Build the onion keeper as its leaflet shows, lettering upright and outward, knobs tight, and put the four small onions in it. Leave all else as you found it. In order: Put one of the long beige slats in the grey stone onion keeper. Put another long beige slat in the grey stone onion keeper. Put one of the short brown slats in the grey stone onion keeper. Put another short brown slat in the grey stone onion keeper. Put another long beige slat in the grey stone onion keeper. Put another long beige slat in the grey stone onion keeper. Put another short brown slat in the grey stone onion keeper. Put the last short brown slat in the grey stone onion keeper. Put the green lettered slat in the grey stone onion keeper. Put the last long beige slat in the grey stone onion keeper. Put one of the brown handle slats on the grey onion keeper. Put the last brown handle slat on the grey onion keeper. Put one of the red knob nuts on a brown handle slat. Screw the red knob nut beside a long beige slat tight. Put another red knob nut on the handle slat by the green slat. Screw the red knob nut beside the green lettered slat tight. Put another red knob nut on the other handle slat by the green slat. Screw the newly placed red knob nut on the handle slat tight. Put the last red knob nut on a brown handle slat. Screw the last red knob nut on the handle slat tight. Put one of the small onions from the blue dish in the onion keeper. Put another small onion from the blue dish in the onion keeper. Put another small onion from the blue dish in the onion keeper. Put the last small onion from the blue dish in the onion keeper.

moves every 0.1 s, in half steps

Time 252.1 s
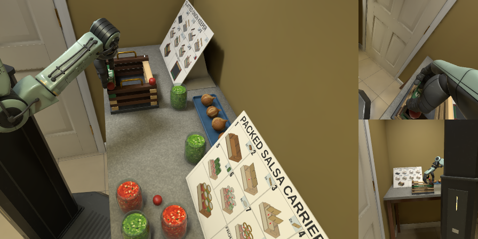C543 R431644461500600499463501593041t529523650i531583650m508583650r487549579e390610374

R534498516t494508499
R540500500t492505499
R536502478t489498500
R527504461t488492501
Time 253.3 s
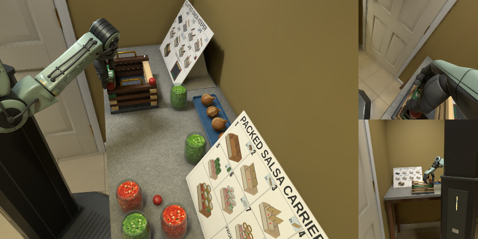C543 R431645461500600499463501593042t528522650i531583650m508583650r487549579e390610374

R535500517t496510499
R543500500t492506499
R539500479t490500500
R528502462t488493501
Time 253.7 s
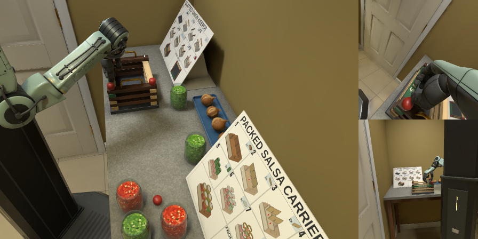C543 R437644462500600500464500593022t524542646i531583650m508583650r487549579e394611378

R515504468t490486502
Rt496482503
Rt501484503
Rt504490502
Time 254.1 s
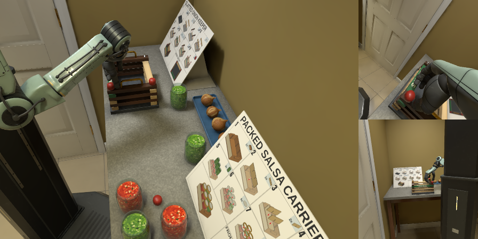C543 R439644458500600500463500593040t513524649i531583650m508583650r487549579e393611377

R498502497t505495501
R489502483t505500500
R478500471t505502500
R468500480t505505500
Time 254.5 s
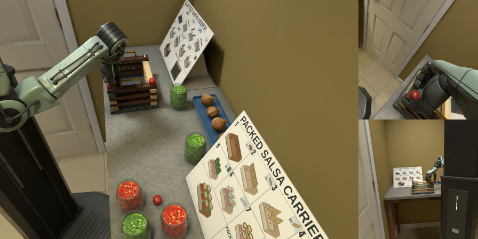C543 R436645454500600500463500593042t519522649i531583650m508583650r487549579e390610375

R464500500t503506500
R471500522t501506499
R484500537t500505499
R502500539t499505499
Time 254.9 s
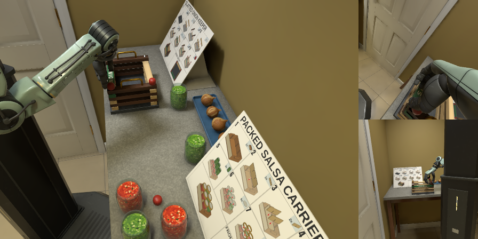C543 R430645459500600499463501593036t523528649i531583650m508583650r487549579e389610373

R519500533t497504499
R535500517t495502500
R541500497t494499500
R535502477t493494501
